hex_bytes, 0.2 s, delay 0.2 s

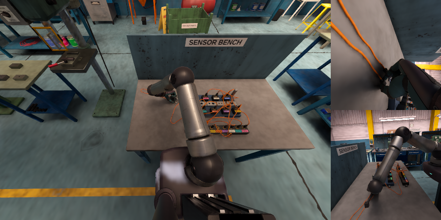R 71 749 571, 54 78 -33, 53 -1 85, 3, tips 15 33 124, 16 59 125, 7 44 69, -10 40 61, -21 40 56. Base. Head 0 57. Camera 763, 0 84 54, 100 0 0

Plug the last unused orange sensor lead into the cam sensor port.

7FA8057F3800800800FEA8008008008008008008008017EE80180C7F17FC80D7EE800800800800800
